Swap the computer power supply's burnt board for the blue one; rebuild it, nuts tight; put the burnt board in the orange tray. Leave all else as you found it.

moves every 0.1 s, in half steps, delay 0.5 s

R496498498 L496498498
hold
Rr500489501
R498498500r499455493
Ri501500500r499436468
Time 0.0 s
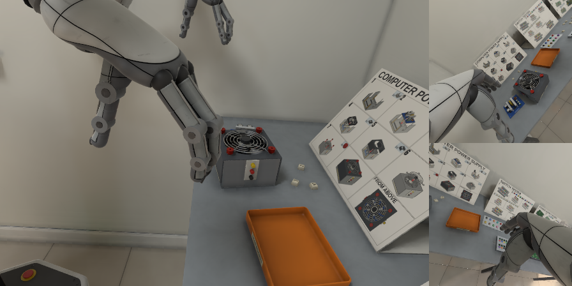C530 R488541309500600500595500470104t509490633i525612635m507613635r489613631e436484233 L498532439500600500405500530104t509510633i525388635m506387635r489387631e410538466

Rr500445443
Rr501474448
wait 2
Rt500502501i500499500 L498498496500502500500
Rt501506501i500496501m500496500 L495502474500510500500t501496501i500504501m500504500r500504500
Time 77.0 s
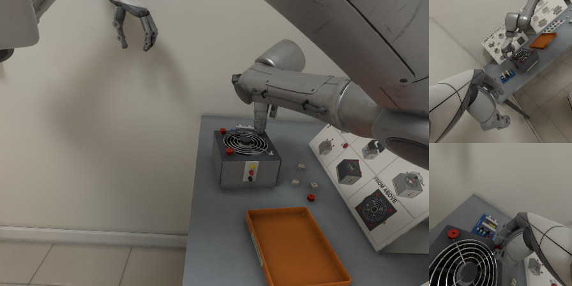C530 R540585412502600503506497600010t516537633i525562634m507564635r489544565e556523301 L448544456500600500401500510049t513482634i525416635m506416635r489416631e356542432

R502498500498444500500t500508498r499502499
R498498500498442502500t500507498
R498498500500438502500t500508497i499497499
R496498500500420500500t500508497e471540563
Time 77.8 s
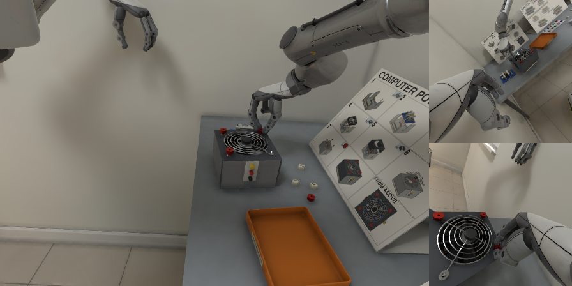C530 R541585412497600503425496566010t516537634i526562634m507564634r489547560e567491319 L447544456500600500401500510049t513482634i525416635m506416635r489416631e356542432

R494498500498384500500t500509498m500497499e419504619
R494498498498384498500t500509497
R494498498498386498500t500510497i500499500
R494498498496402498500t500510497e448498558
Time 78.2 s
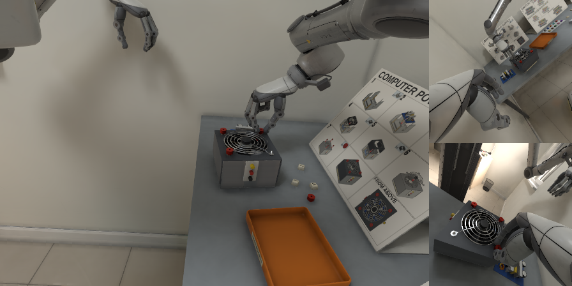C530 R541585412496600502400496500010t516537634i525562634m507563634r488547560e560498335 L448544456500600500401500510049t513482634i525416635m506416635r489416631e356542432

R494498498496426498500t500509497
R496500496498456498500t500509497i499498499
Rt500508498
Rt500509498
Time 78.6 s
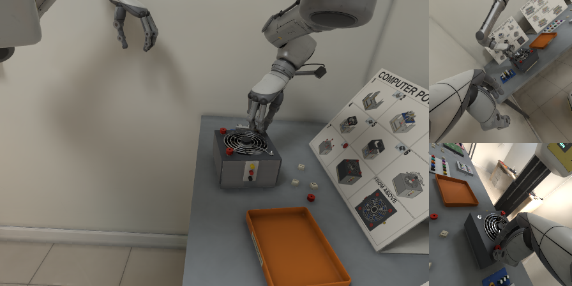C530 R541584412496600498432496427010t516536634i525561634m507563634r488547560e547499356 L447544456500600500401500510049t513482634i525416635m506416635r489416631e356542432

Rt500509498
R496498496500502498500t500508498i500499500
R496496496500514500500t500503499m500499500
R498494496500532500500t500499500i500501500m500501500
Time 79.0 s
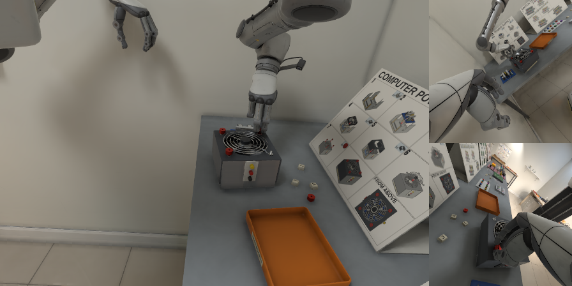C530 R541584413498600496471495404010t516537633i525562634m507563634r488547560e541498363 L447544456500600500401500510049t513482634i525416635m506416635r489416631e356542432

R498494496500564500500e511502486
R498496494500594500500t500499500m500502500
R502498494502612500500t500499500i500502500
R502498494502616502500t500497500i500503500m500503500e559504420
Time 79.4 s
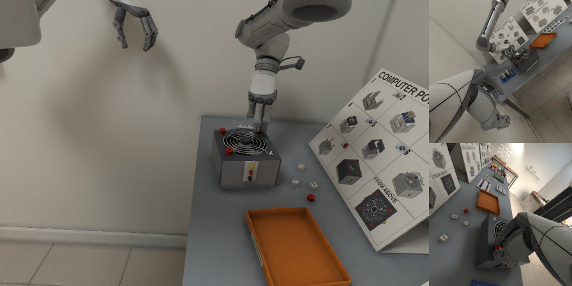C530 R541584413499600496470495405010t516536634i525562634m507563634r488547560e541498363 L447544456500600500401500510049t513482634i525416635m506416635r489416631e356542432

R502498494502616502500i500503500
R500496496502616502500i500503500m500503500r500499501e562496394
R500496496502616502500i500503501m500503501r500498505
R500496496504614502500t500499500i501503501m500503501r501497507e550482392
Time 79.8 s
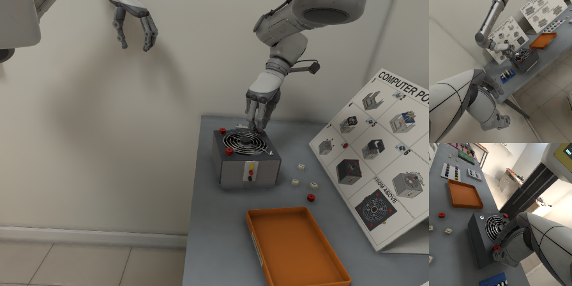C530 R540584413497600497426496432013t516534634i525563634m507564634r488547560e545498359 L447544456500600500401500510049t513482634i525416635m506416635r489416631e356542432

R500498496504600502500i501503501r501497507
R498498496504580502500r501499506
R498498500504570500500r500500504e519450475
R500498500504564500500e514446491
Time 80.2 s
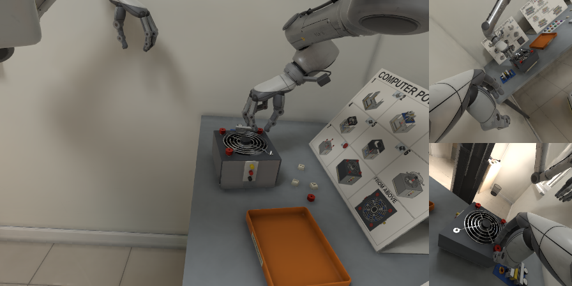C530 R540584412497600499400497509019t516532634i525566634m507567634r488546561e558498339 L447544456500600500401500510049t513482634i525416635m506416635r489416631e356542432

R496496498504554500500e509488472
R490496496504548502500e500554444
R492498494504546500500e491590432
R498498496502548500500
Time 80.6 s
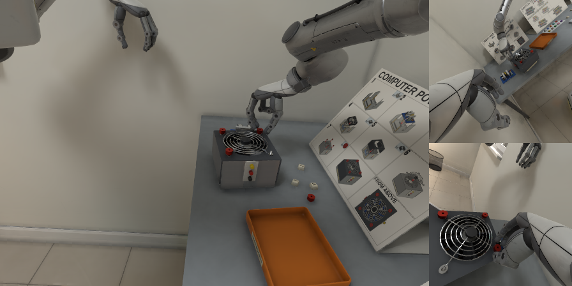C530 R541584412497600502427497569022t515532634i526569635m507570635r490543569e566492321 L447544456500600500401500510049t513482634i525416635m506416635r489416631e356542432

R498500498502564498500
R496500500502590498500
R498500500502610498500
R502498500502618498500
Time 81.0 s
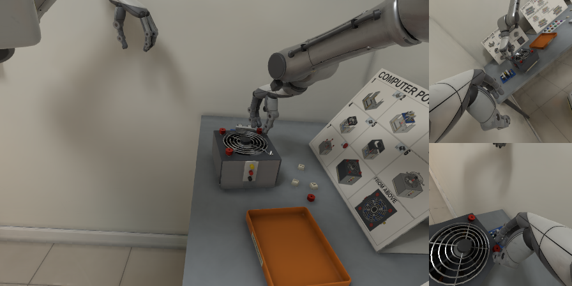C530 R540584412498600503459496591022t515531634i526570635m507570635r489544571e568490315 L447544456500600500401500510049t513482634i525416635m506416635r489416631e356542432

R500498500502618496500e418610543
R498498500500618496500
R498498500500618496500
R498500500498616496500e404560602
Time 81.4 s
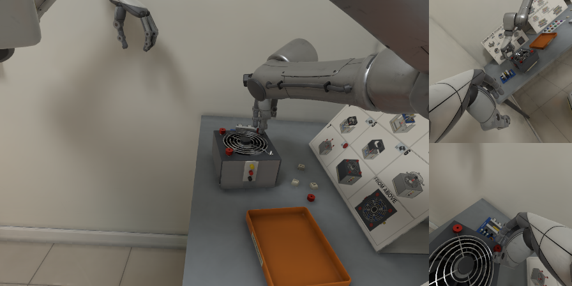C530 R540584412500600503510497599022t515531634i526570635m507570635r489544571e562513302 L448544456500600500401500510049t513482634i525416635m506416635r489416631e356542432

R496500498498588496500
R496498498498542496500
R498498496498512496500
hold
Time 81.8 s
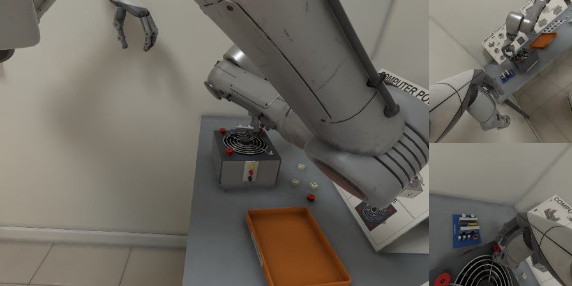C530 R541584412502600503581497559022t515531634i526570635m507570635r489544571e545536308 L448544456500600500401500510049t513482634i525416635m506416635r489416631e356542432

hold
R500500498498498500500t500503500i500496500m500496500
R500502500498496500500t501504500i500495500m500495500
R500502498500494500500i500495500m500495500
